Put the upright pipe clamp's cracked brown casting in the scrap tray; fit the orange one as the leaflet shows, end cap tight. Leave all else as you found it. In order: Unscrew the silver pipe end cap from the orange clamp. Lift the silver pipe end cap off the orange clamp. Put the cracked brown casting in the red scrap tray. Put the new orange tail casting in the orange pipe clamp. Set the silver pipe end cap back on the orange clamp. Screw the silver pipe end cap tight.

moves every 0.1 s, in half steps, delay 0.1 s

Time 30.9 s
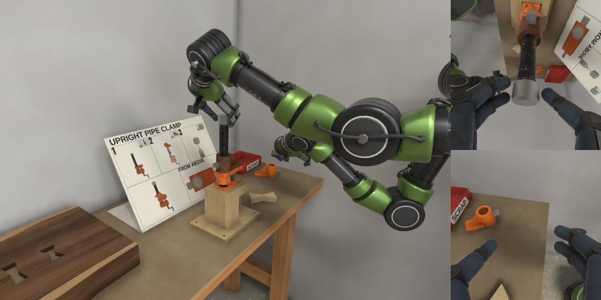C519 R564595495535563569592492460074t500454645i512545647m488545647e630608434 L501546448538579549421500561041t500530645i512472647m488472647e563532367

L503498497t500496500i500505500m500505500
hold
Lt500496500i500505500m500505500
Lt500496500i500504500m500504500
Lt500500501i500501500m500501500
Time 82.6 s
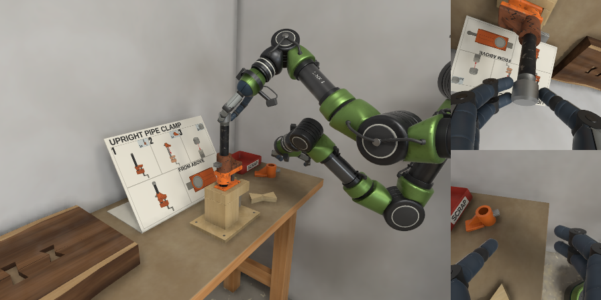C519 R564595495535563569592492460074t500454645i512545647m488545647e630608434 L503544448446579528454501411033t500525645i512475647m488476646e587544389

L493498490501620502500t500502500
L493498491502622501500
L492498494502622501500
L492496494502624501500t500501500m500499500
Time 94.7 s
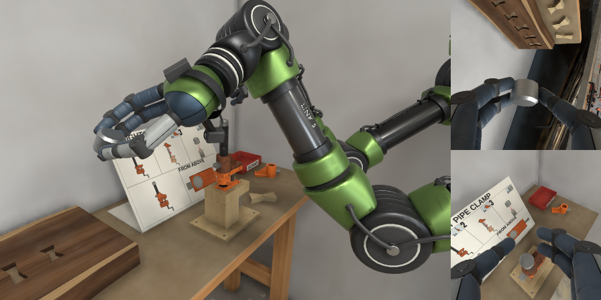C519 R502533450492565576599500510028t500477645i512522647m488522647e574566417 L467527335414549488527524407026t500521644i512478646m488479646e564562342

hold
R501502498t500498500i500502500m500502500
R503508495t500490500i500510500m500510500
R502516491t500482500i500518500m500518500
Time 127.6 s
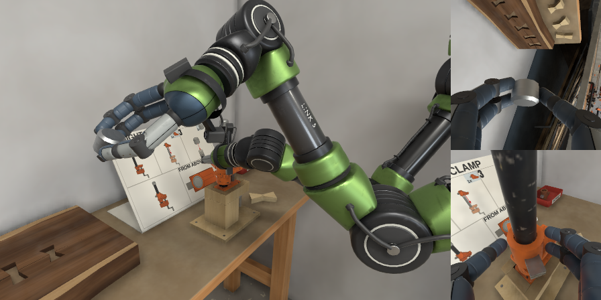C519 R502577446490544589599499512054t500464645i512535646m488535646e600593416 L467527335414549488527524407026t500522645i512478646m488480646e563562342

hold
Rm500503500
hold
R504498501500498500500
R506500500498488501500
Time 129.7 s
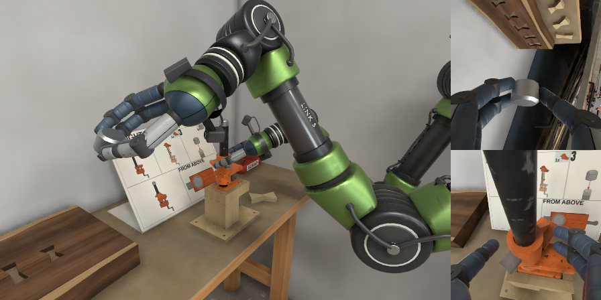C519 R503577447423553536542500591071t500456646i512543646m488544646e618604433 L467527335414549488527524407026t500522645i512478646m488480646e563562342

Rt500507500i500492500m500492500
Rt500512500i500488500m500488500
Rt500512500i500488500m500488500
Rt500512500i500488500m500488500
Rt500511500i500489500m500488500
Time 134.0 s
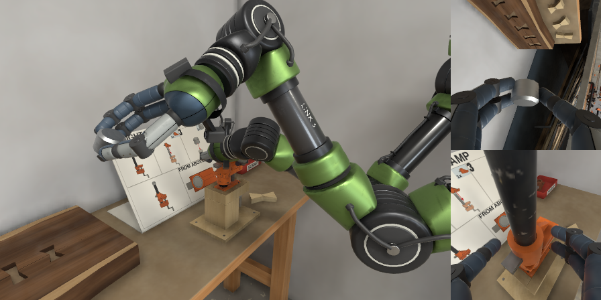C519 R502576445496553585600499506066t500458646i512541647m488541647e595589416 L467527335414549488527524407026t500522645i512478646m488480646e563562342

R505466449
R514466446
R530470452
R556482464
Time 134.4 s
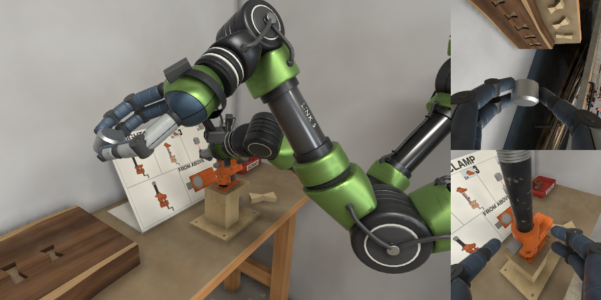C519 R503571437495553585600500506066t500458646i512541647m488541647e594587412 L467527335414549488527524407026t500522645i512478646m488480646e563562342

R586494474500502500500
R610504486
R625512494500504500500
R629518510500506500500 L505496509500502500500
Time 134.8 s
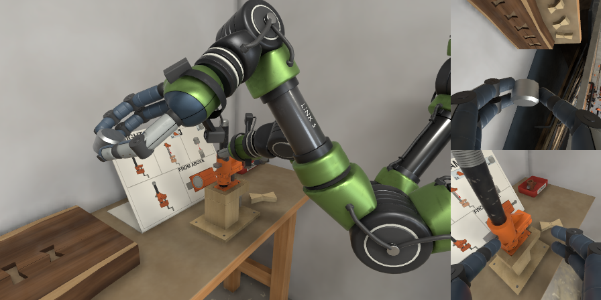C519 R517570433495553585600500505066t500458646i512541647m488541647e600592410 L467527335414549488527524407026t500522645i512478646m488480646e563562342

R624524530500508500500 L505496526500504500500
R614528553500510500500 L508496552500508500500
R600530576500512500500 L512496580500512500500
R586532594500516500500 L517494605500516500500
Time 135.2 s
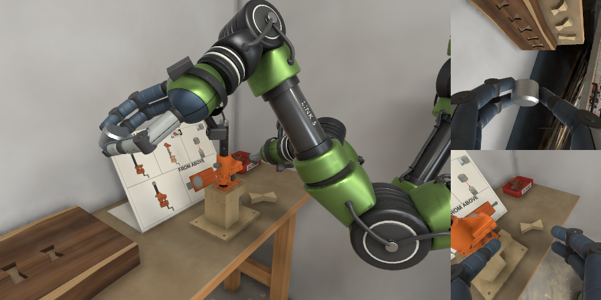C519 R536574438498553585600500502066t500458646i512541647m488541647e614601413 L468527339413549490525524406026t500522645i512478646m488480646e564562344

R575532606500518500500 L520494619499520498500
R564532611500522500500 L523496627499520498500
R556532613502524499500 L525498628499522496500
R549532617502526499500 L527498627499522496500
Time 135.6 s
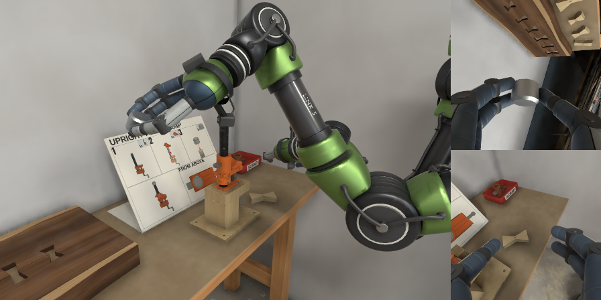C519 R549580456507554584600501492066t500458646i512541647m488541647e625606421 L470526359413550499515524404026t500522645i512478646m488480646e566561352

R545530618502528499500 L529498627498522494500
R540530622500530500500 L531498626498520492500
R538530620500530500500 L533500628498520492500
R533528618501530502500 L535502627496520493500
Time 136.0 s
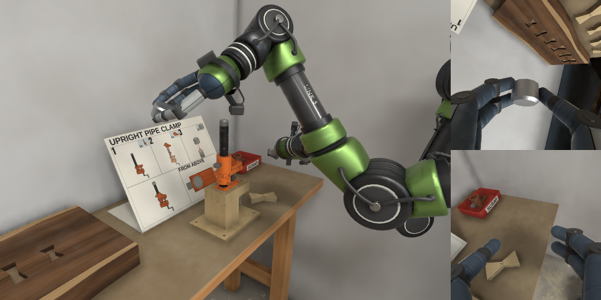C519 R556585476521553582597500475066t500458646i512541647m488541647e630608427 L475527381416553509504522403026t500522645i512478646m488480646e570558362

R528526608501526502500 L537504625495520491500
R523520591501520502500 L541504624493520490500
R517516570500514500500 L542504623493520490500
R512510544502508499500 L546504622490520488500
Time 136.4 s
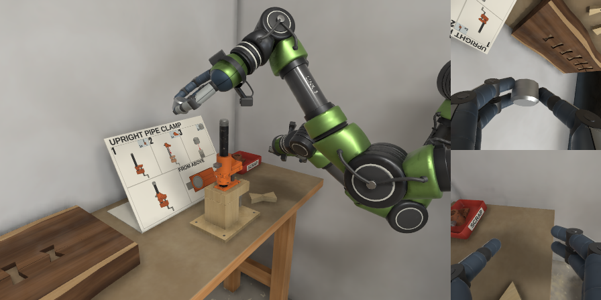C519 R560590494532554578592501462066t500458646i512541647m488541647e630608432 L481528403420558516494519402026t500522645i512478646m488480646e574553371

R506504523 L548508620490520488500
L549510617488520487500
L553512616487520485500
L557516615485518483500
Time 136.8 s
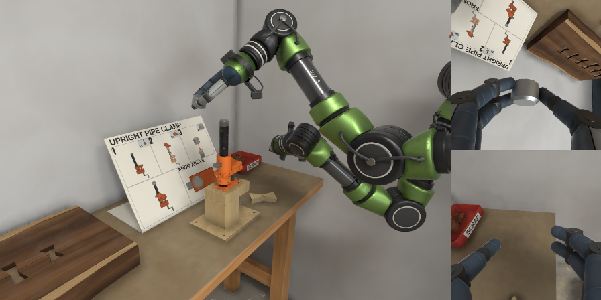C519 R561591498534553577591501459066t500458646i512541647m488541647e630608433 L488530423426564521484514402026t500522645i512478646m488480646e579547381

L560522612483518482500
L560528604480516481500
L555536586479516483500
L546538562482512486500
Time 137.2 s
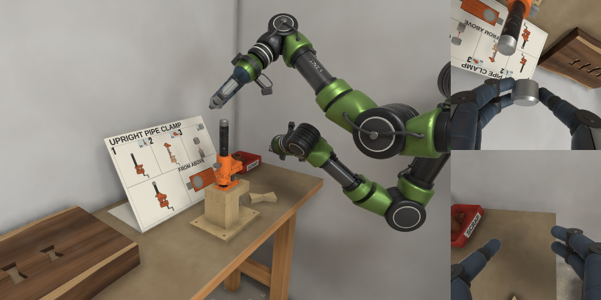C519 R561591498534553577591501459066t500458646i512541647m488541647e630608433 L498534442436574520476505403026t500522645i512478646m488480646e584537389

L530538535489508491500
L516530514
L507518502
hold
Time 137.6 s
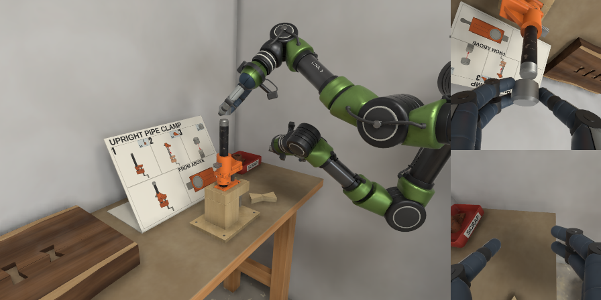C519 R561591498534553577591501459066t500458646i512541647m488541647e630608433 L502540449441578517472500404026t500522645i512478646m488480646e587533393

hold
hold
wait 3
R503498495 L502498493
hold
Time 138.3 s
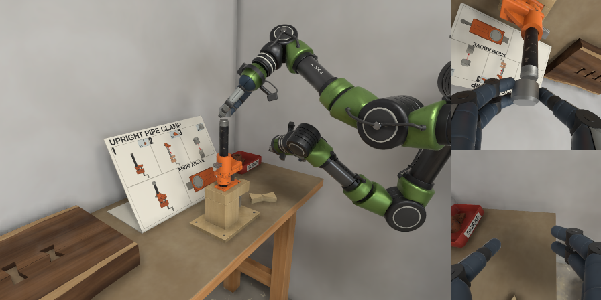C519 R561591498534553577591501459066t500458646i512541647m488541647e630608433 L503541449441579518472500404026t500522645i512478646m488480646e588534393

hold
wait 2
L503500497499500498500
L503506495
L505510495499500496500
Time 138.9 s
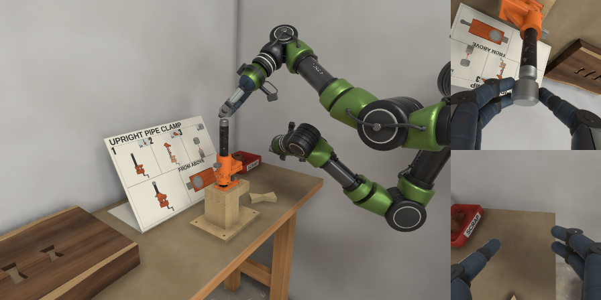C519 R562591498534553577591501459066t500458646i512541647m488541647e630608433 L503541448441579518472500404026t500522645i512478646m488480646e587534393

L505512495
L503510495
L503510497
L501508498
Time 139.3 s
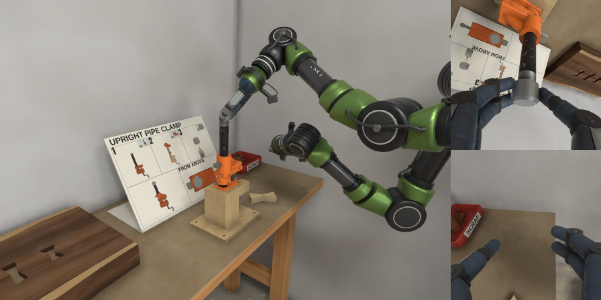C519 R562591498534553577591501459066t500458646i512541647m488541647e630608433 L503543448442580517472500404026t500522645i512478646m488480646e587535392

L503508497
L501510498
hold
hold
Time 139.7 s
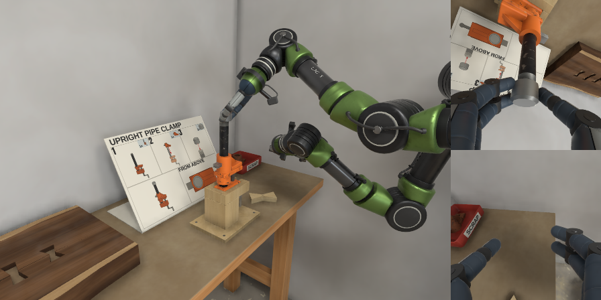C519 R562591498534553578591501459066t500458646i512541647m488541647e630608433 L503544448442579518472501404026t500522645i512478646m488480646e587536392

L501498498
hold
hold
hold
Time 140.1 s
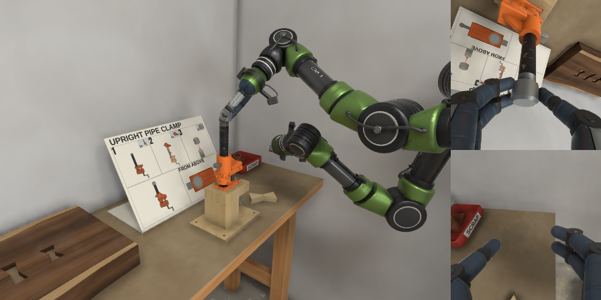C519 R562591498534553577591501459066t500458646i512541647m488541647e630608433 L503544448442580517472500404026t500522644i512478646m488480646e587536392

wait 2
Lt500476490i500520492m500518494
L503496497
L501496498
L498496499501500498500
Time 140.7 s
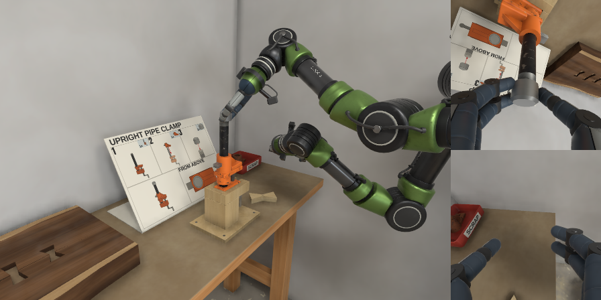C519 R562591498534553577591501459066t500458646i512541647m488541647e630608433 L503544448442580517472500404026t500522644i512478646m488480646e587535392

L495498497501500496500
L497502497
L499504496
L501506498
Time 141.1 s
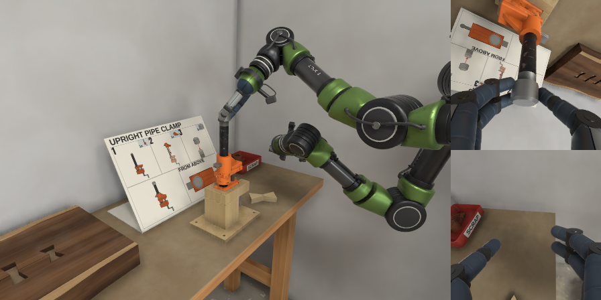C519 R562591498534553577591501459066t500458646i512541647m488541647e630608433 L502544448444581517472501404026t500522644i512478646m488480646e587534392

L503506497
L503506497
L503506497
hold
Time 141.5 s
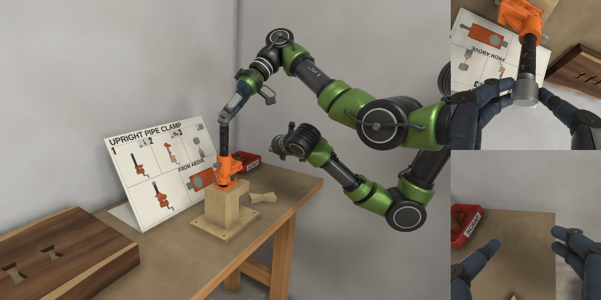C519 R562591498534553577591501459066t500458646i512541647m488541647e630608433 L502545448444581518472501404026t500522644i512478646m488480646e587534392

L501498498500500500500
hold
hold
L503498497
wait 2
L501500498499534498500
L500500494500570500500
L497500490500602500500
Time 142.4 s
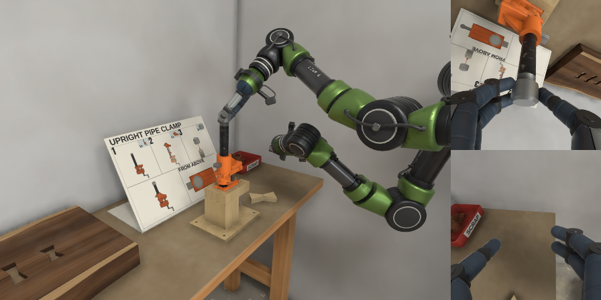C519 R562591498534553577591501459066t500458646i512541647m488541647e630608433 L502545448445581520469502405026t500522644i512478646m488480646e586535392

L495500489500620500500
L493500491501628502500
L494500493501634502500
L495500497501636502500
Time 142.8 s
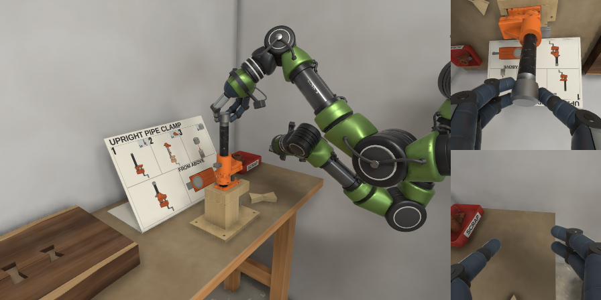C519 R562591498534553577591501459066t500458646i512541647m488541647e630608433 L502545448468582548419502441026t500521644i512478646m488480646e582551382

L493500498502636501500
L493500498502626501500
L493500498504608501500
L496498499504590501500
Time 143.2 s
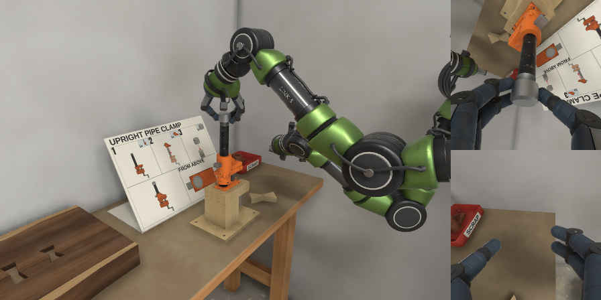C519 R562591498534553577591501459066t500458646i512541647m488541647e630608433 L501545448510582557401502514025t500521644i512478646m488480646e571547372

L498498501504578499500
L500498500502554499500
L500498500502530501500
hold
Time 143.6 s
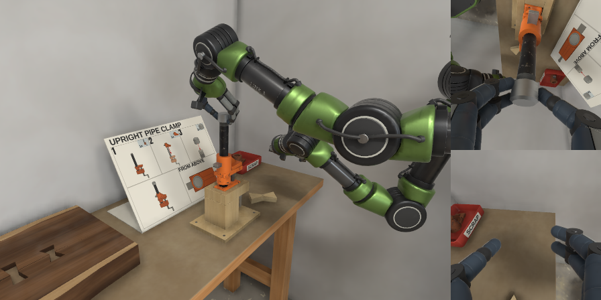C519 R562591498534553578591501459066t500458646i512541647m488541647e630608433 L501545448535581547418503557025t500521644i512478646m488480646e564530369

hold
hold
hold
L503498497500496500500t500487496i500512497m500511497
L505498496500488500500t500499500i500501500m500501500
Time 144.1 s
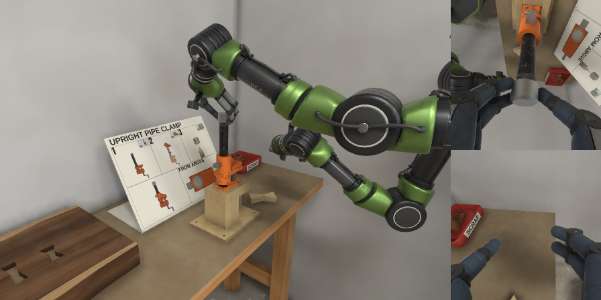C519 R562591498534553577591501459066t500458646i512541647m488541647e630608433 L501545449537581545421502561026t500521644i512477646m488480646e564528368

L505500496500468500500t500501500i500499500m500499500
L507500494502444501500t500502500i500498500m500498500
L509500493502416501500t500503500i500497500m500497500
L510498493502396501500t500504500i500497500m500497500
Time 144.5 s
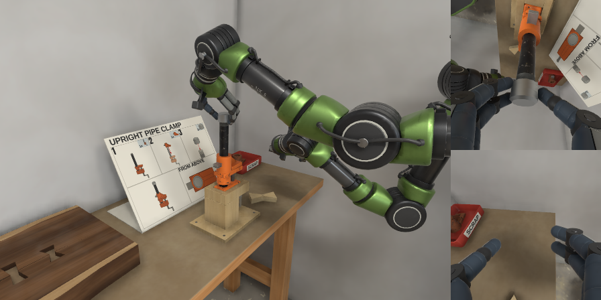C519 R562591498534553577591501459066t500458646i512541647m488541647e630608433 L501545448530581550413502549030t500523645i512475646m488477647e565536369

L513496494502384501500i500497500
L513496496502378501500i500499500m500497500
L512496497503376503500t500502500m500497500
L510496499501376504500
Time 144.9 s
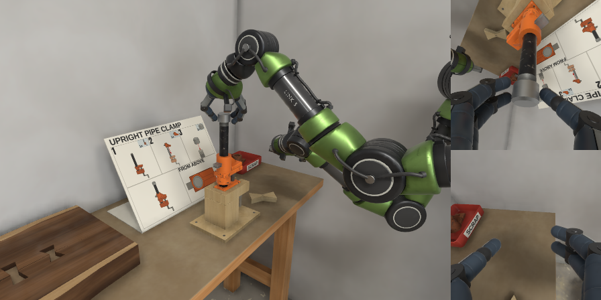C519 R562591498534553577591501459066t500458646i512541647m488541647e630608433 L502545448495580559401502489037t500527645i512472646m488474647e575553374

L511496501501376504500t500502500i500499500
L511494503499376504500t500501501
L509494504499386504500
L509494504497396503500
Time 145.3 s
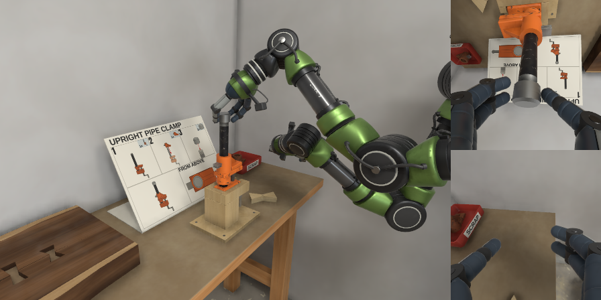C519 R562591498534553577591501459066t500458646i512541647m488541647e630608433 L502545448457580543431502428040t500529645i512472646m488472647e585551384

L507494502499414502500
L506494498499444502500
L505496495499472502500
hold
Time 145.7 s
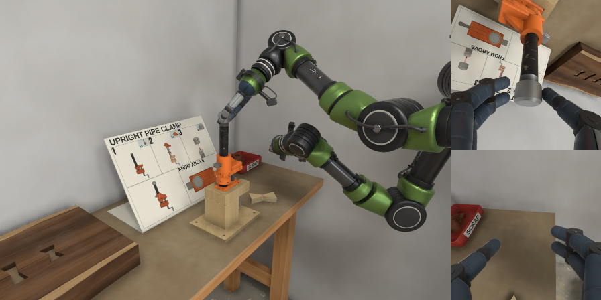C519 R562591498534553577591501459066t500458646i512541647m488541647e630608433 L502545449440579515476500403041t500529646i512471646m488472647e588534393

hold
hold
Lt500498500i500501500m500502500
Lt500494500i500504500m500505500
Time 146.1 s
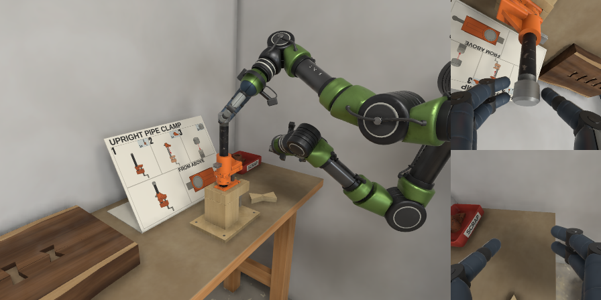C519 R562591498534553578591501459066t500458646i512541647m488541647e630608433 L503545448440579512480500402040t500529646i512471646m488472647e588532394

Lm500505500
Lt500495500i500504500m500505500
Lt500500499i500504500m500504500
Lt500498499i500501500m500501500
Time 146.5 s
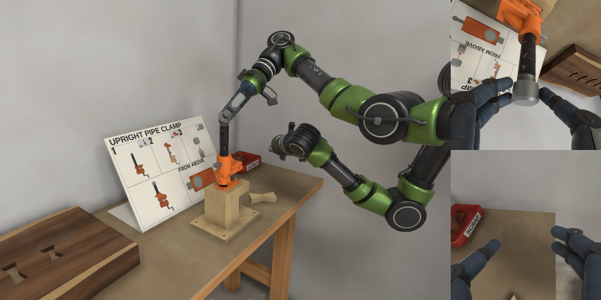C519 R562591498534553577591501459066t500458646i512541647m488541647e630608433 L503545448440579512480500402031t500524646i512475646m488477647e588532394

Lt500490497i500505499m500506498
Lt500482494i500509497m500510496
Lt500480493i500513496m500513496
L501496496500520500500t500483494m500513496
L500496494502548499500
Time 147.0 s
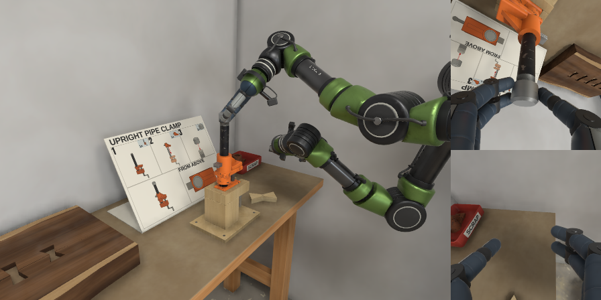C519 R562591498534553577591501459066t500458646i512541647m488541647e630608433 L503545448440579512480500402027t500522645i512477646m488478646e588532393

L499498490502572499500t500485494
L499498488500592500500t500486495i500512496m500512496
L494498487501612502500i500511497
L493498490501628502500
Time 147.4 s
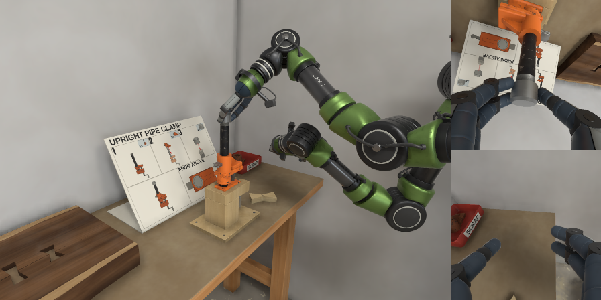C519 R562591498534553577591501459066t500458646i512541647m488541647e630608433 L502545448448579532448501414027t500521644i512477646m488478646e587546388

L491498490501638502500i500512497
L492498492502640501500
L490498494502642501500
L491496496504632501500
